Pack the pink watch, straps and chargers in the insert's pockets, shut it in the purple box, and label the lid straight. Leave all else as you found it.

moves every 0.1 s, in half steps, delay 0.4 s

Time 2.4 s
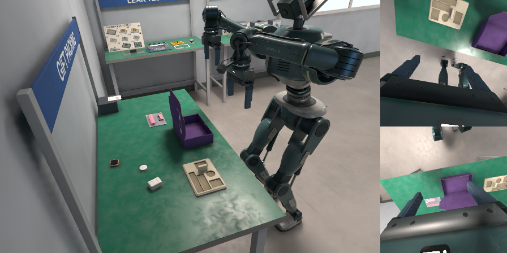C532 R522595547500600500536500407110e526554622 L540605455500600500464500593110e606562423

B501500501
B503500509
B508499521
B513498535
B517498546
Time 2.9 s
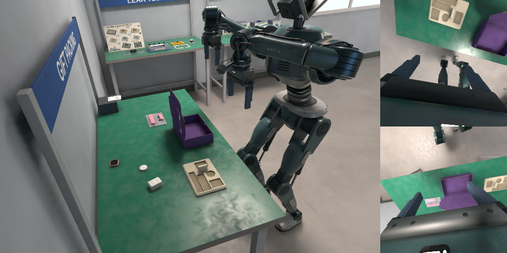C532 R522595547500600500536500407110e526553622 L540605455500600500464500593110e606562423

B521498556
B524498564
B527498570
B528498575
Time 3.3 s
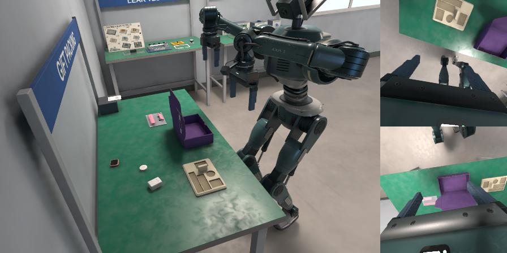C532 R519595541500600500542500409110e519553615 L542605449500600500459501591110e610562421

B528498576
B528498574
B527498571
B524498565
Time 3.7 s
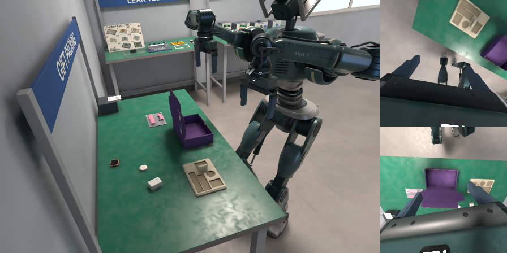C532 R513595518500600500558500419110e499553591 L553605432500600500443500582110e625562417

B521498557
B518498548
B513499536
B508499522
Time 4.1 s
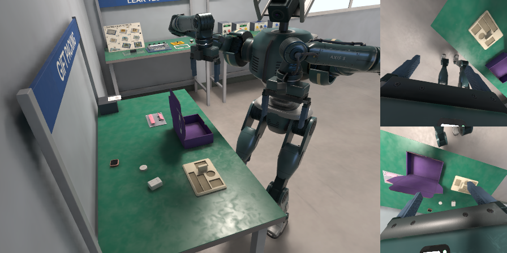C532 R511595489500600500575500434110e481553557 L569605415500600500426500567110e643562417

B504499510
hold
hold
hold
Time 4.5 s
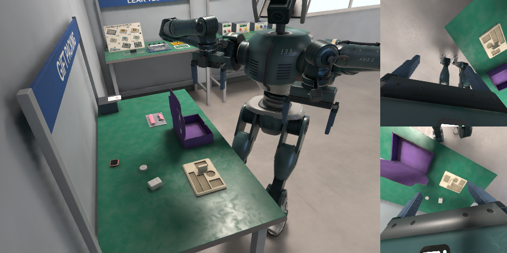C532 R514595470500600500584500446110e474553534 L582605405501600500417500555110e655562418

hold
hold
R452512516500522500460
R407524534500546500460
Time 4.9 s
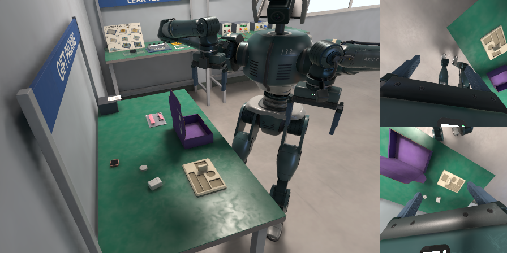C532 R514595469500600500585500447110e474553531 L584605405501600500416500554110e656562419

R393536550502554499460
R401542560502554499460e476536589
R410546566501554502460
R418550572499554503466
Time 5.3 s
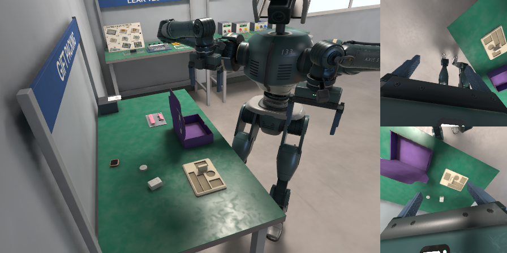C532 R507596471500600500578500438104e472555534 L584605405500600500416500554110e656562419

R422556576500554500500
R426556579500554500500
R431556580501554502500
R434560581503554501500
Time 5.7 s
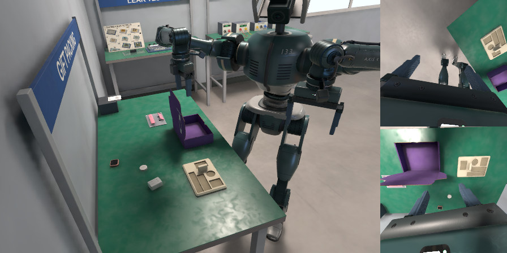C532 R486606484500600500547500412068e467563553 L584605405500600500416500554110e656562419

R437562582503554501500
R440564585501554502500
R443564586500554500500
R445566585500554500500
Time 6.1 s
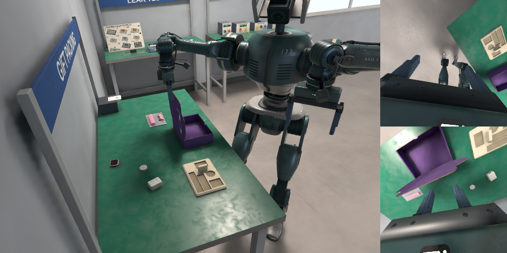C532 R470618501500600500507500400047e467575573 L584605405501600500416500554110e656562419

R445568585501554502500e542538559
R447568586501554502500e540538551
R451568584501554502500
R452572586501554502500
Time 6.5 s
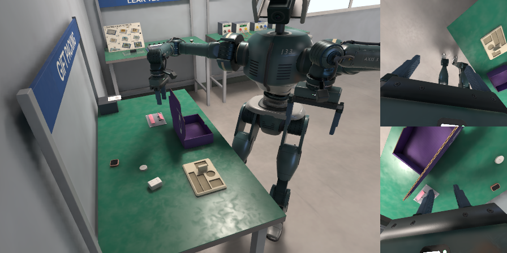C532 R457632519501600500467500406047e473585590 L584605405501600500416500554110e656562419

R454574585501554502500
R455572584500552500500
R460568575500548500500
R465562567501542502500e512512510
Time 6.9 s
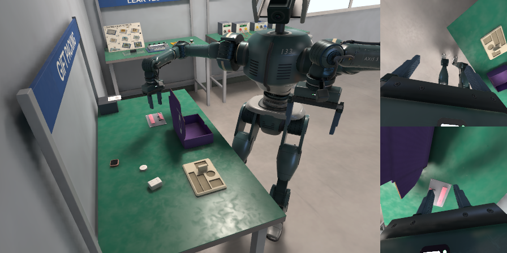C532 R446648537500600500431500427047e482593602 L584605405501600500416500554110e656562419

R475542544501530502500
R488522524501516502500
R496508509501506502500
R499502503500502500500
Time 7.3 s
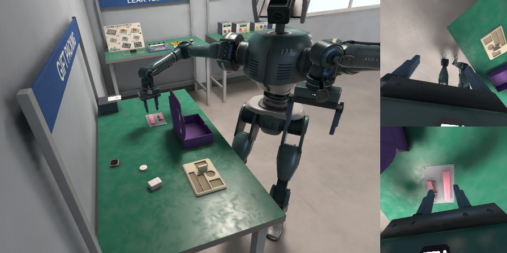C532 R436663554501600500409500458047e488595607 L584605405501600500416500554110e656562419

hold
hold
R496530493500500500497
R493556490e476482479
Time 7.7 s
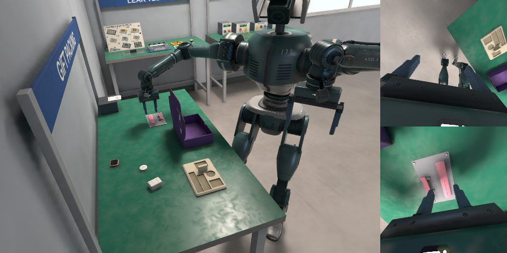C532 R434668559500600500405500469047e489596608 L584605405501600500416500554110e656562419

R495554496e476478479
R500534500501500502497e487486489
Re495494496
R500504500500500500497
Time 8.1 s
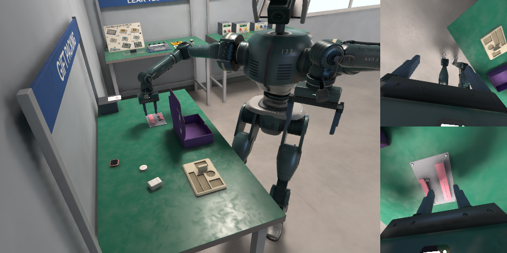C532 R433672559500600500405500469044e487595607 L584605405501600500416500554110e656562419

hold
R500500500500500500497
hold
R500500500498500501497
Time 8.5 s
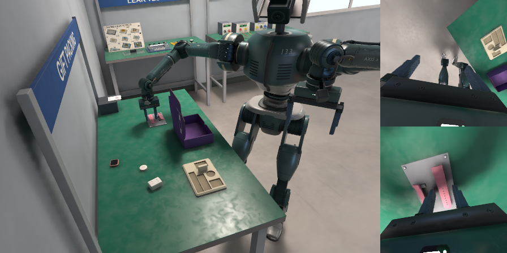C532 R433678558500600500405500469038e484592604 L584605405501600500416500554110e656562419

hold
R500500500500500500497
hold
R500500500500500500497
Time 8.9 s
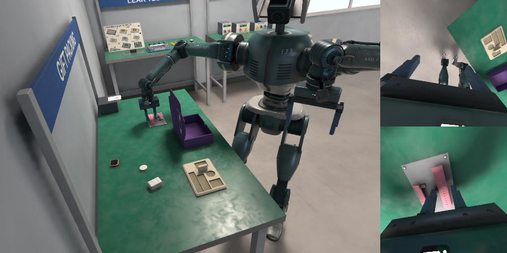C532 R433678558500600500405500469032e484592604 L584605405501600500416500554110e656562419

R500500500
R500500500500500500497
hold
R500500500500500500497
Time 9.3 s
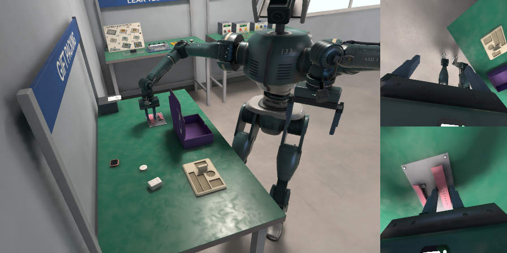C532 R433679558500600500405500469026e484592604 L584605405501600500416500554110e656562419

hold
R500500500500500500497
hold
hold
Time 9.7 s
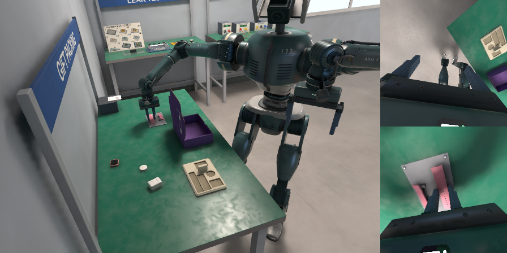C532 R433679558500600500405500469022e484592604 L584605405501600500416500554110e656562419

hold
R499482498
R502466490
R510466450
R521474406
R527480382
R534484383
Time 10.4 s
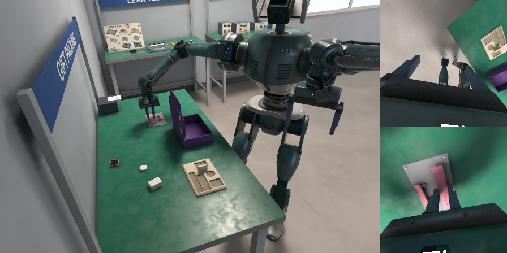C532 R433676558500600500405500469021e484592604 L584605405501600500416500554110e656562419

R539486383
R542490384
R542492386
R546492384
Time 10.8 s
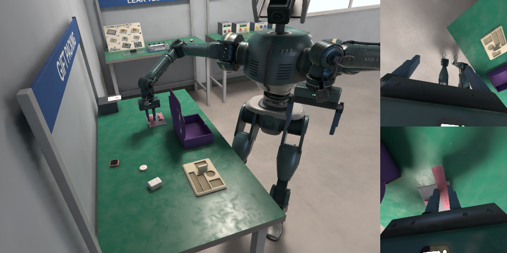C532 R438670538500600500405500469021e479590598 L584605405501600500416501554110e656562419

R547494386
R548496388
R551498388
R551498390
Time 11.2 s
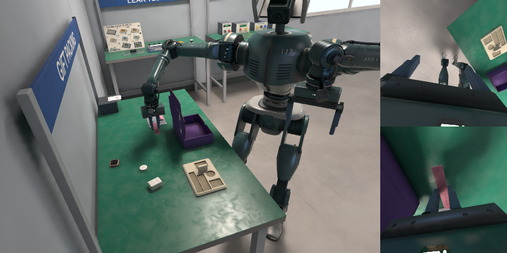C532 R447668513500600500405500469021e469586582 L584605405501600500416501554110e656562419

R553498389
R556498390498498501500e506492393
R557498392
R559498391
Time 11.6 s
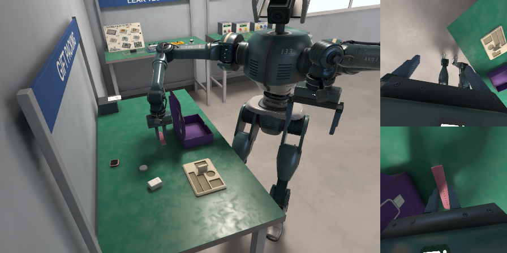C532 R458667489500600501405500469021e464584560 L584605405501600500416501554110e656562419

R561502392
R561502396
R566502396
R569502397
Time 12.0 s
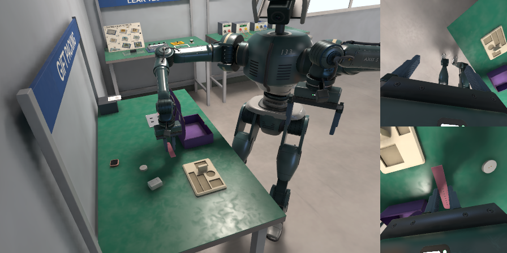C532 R471667465500600500405500468021e465583537 L584605405501600500416501554110e656562419

R572502400
R570502410
R544510446
R513514482
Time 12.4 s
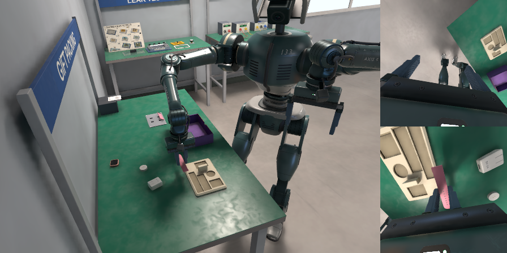C532 R485668442500600501405500468021e473586514 L584605405501600500416501554110e656562419

R498512501
R498504501
hold
hold
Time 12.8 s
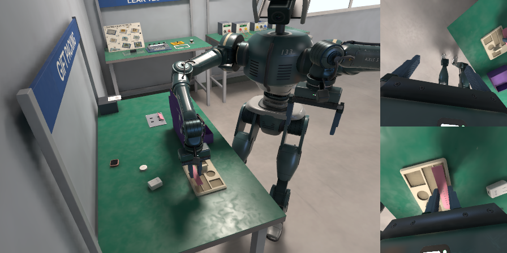C532 R497669427500600501405500468021e486590497 L584605405501600500416500554110e656562419

hold
R500512500
R501524502
R501530502
R501528502
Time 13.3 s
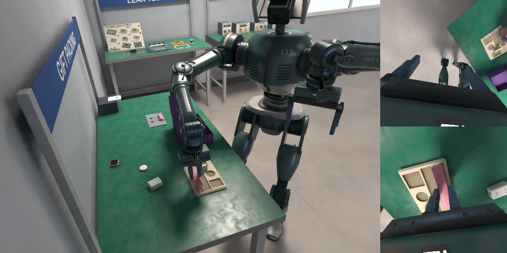C532 R497670427500600500405500468021e486591497 L584605405501600500416500554110e656562419

R500520500
R500512500500500500510
hold
hold
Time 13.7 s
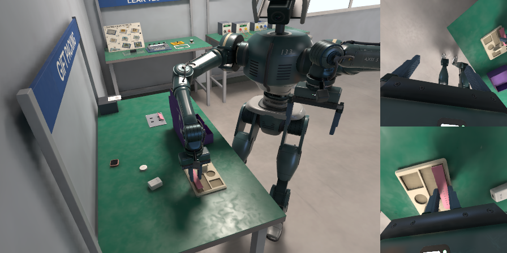C532 R497674427500600500405500468021e487593497 L584605405501600500416500554110e656562419

hold
hold
hold
R500490500
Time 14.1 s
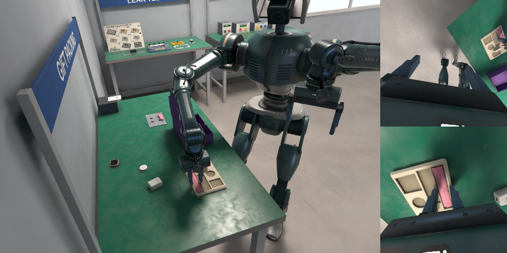C532 R497677427500600500405500468031e487595496 L584605405501600500416500554110e656562419

R493478504500500500517
R459474521e473472527
R424478544
R415486571500498500500
R427492589
R436494598
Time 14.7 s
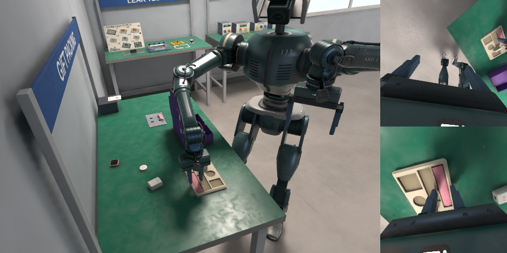C532 R496675427500600500405500468036e486594497 L584605405501600500416500554110e656562419

R442494602
R446496604
R448498605
R449498607
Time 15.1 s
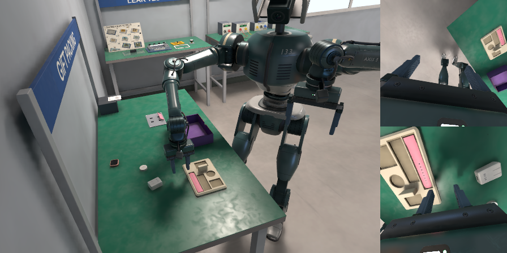C532 R480671441500600500405500467048e475588511 L584605405501600500416500554110e656562419

R455498609502498499500
R457498610
R457500610e501494603
R458500611e507498602
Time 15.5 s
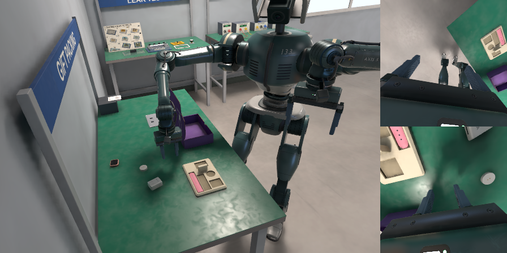C532 R468671464500600499405500467048e466586533 L584605405501600500416500554110e656562419

R461498612e516504604
R466500612e523508605
R466500614e529510600
R468500613
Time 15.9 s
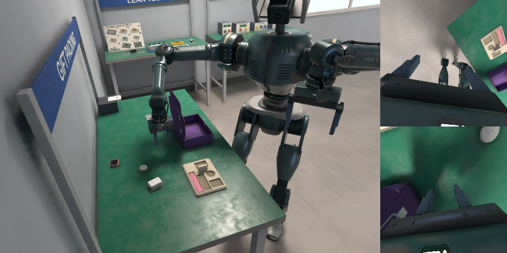C532 R458670488500600500406500467048e463585556 L584605405501600500416500554110e656562419

R473500613502498499500
R474500615
R479500617
R485500616500500500500e564520580
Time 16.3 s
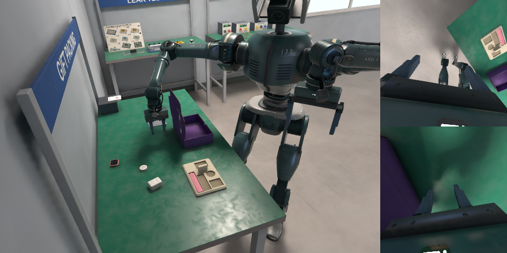C532 R450670512500600500406500466048e468586579 L584605405501600500416500554110e656562419

R492500616
R507498605
R518498592
R520496557
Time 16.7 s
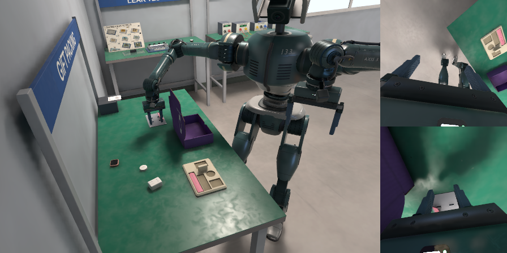C532 R444670537500600500406500466048e479589598 L584605405501600500416500554110e656562419

R518498527
hold
R503500501
hold
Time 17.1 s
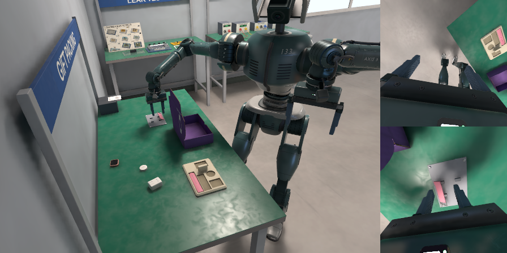C532 R445670560500600499406500465048e493592613 L584605405501600500416500554110e656562419

hold
R499530498500500500497e493506495
R499558498e481510485
R498554501500500500497
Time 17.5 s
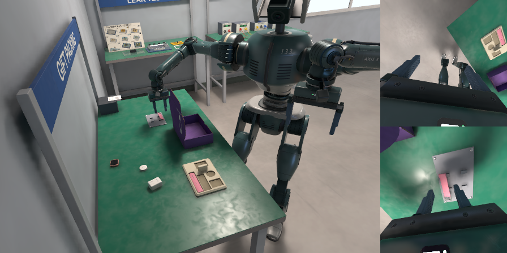C532 R447669563500600500406500465048e497591615 L584605405501600500416500554110e656562419

R498534501500500500500
R500516500500500500497
hold
R502502499500500500497
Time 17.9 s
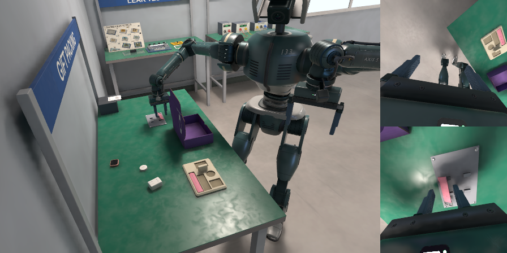C532 R447677563500600500406500466042e495592614 L584605405501600500416500554110e656562419

hold
R503502501501500497497
hold
R504502500500500500497
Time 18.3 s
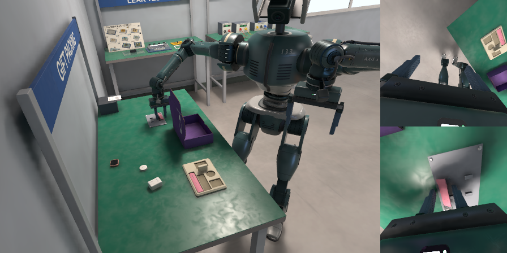C532 R446680563499600500406499466036e493592613 L584605405501600500416500554110e656562419

hold
R503502501501500497497
hold
R500502500500500500497
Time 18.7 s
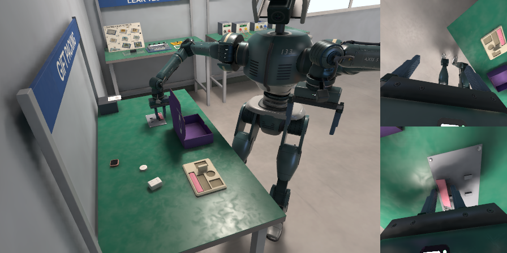C532 R446680563500600500406500466031e493592613 L584605405501600500416500554110e656562419

hold
R503502501500500500497
hold
R501502502502500499497
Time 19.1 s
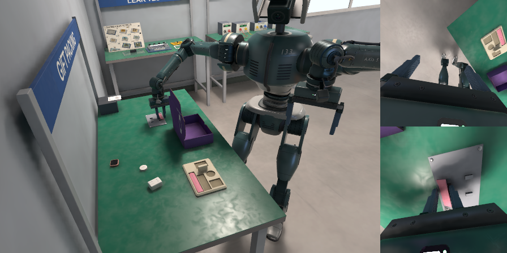C532 R447680563500600500406500466025e493592613 L584605405501600500416500554110e656562419

hold
R500502500500500500497
hold
hold
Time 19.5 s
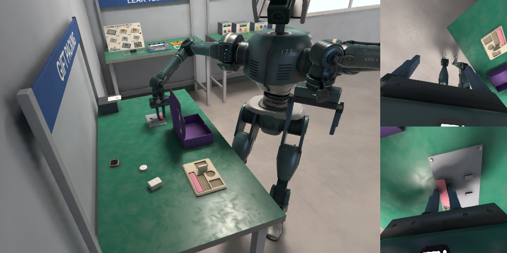C532 R447680563500600500406499466020e493592613 L584605405501600500416500554110e656562419

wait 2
R500486500
R499466494
R484446461e485498488
R474436423e457498464
R484444394e442492449
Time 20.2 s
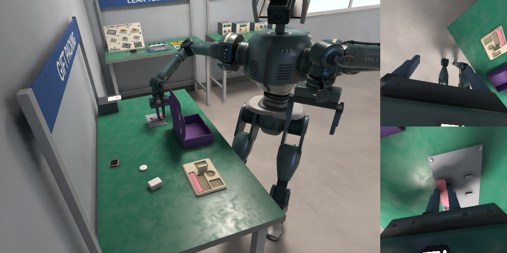C532 R447680563500600500406500466020e493592613 L584605405501600500416500554110e656562419

R502456382e440490441
R517466381
R525472379
R532480378
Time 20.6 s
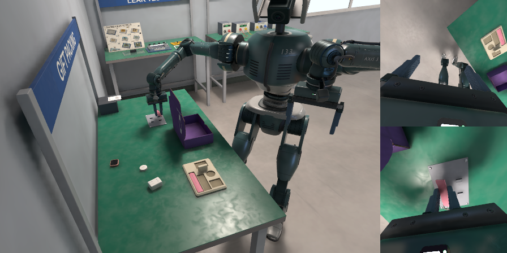C532 R444670555499600500406500466020e490592610 L584605405501600500416500554110e656562419

R534482379
R538486381
R542488380
R544490381497502499500e470476394
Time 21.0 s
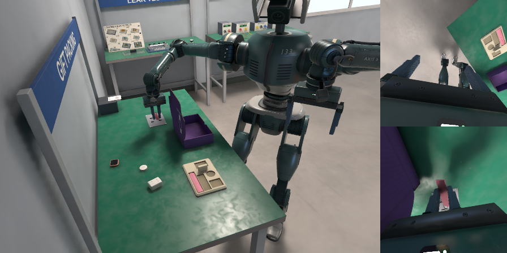C532 R447662529500600500406500466020e477588596 L584605405501600500416501554110e656562419

R544490381
R545492382
R551496384
R553498385
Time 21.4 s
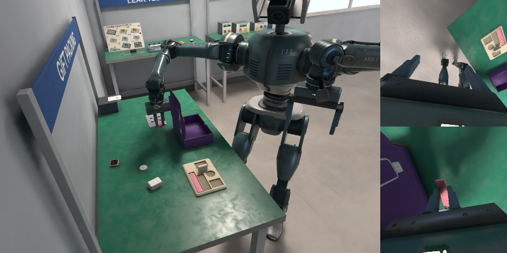C532 R455658503500600501406500466020e467584575 L584605405501600500416501554110e656562419

R555498384
R556500386e525500382
R559502387e534502383
R563506391e543508390
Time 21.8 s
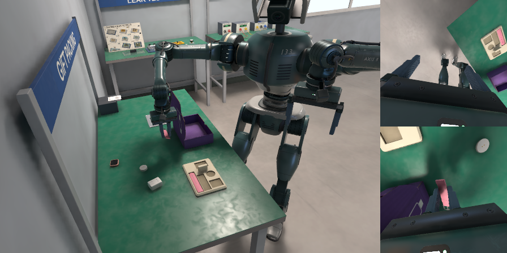C532 R466657477500600500406500467020e463581550 L584605405501600500416501554110e656562419

R566510392498500501500e552514392
R570514396
R576520403
R587534424
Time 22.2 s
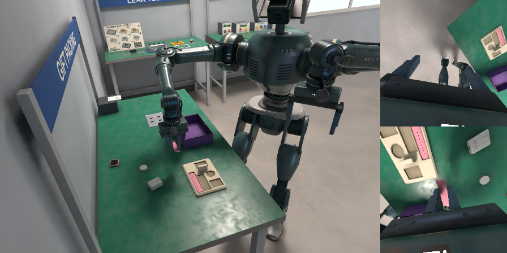C532 R478657453501600500406501467020e469581524 L584605405501600500416501554110e656562419

R587544446
R556548473
R519544493
R500526500
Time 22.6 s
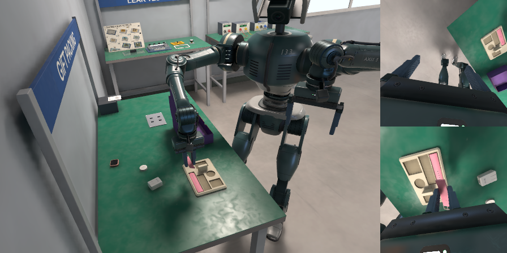C532 R494660430500600500406501467020e482585502 L584605405501600500416501554110e656562419

hold
R498500501
hold
hold
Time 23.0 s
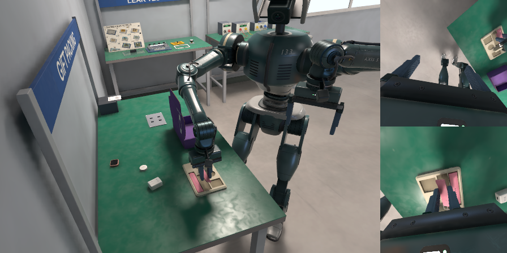C532 R506670423500600500406500467020e491592493 L584605405501600500416500554110e656562419

R500500500
R500504500500502500500
R501522502
R501538502500502500500
R501532502
R500516500501500502510
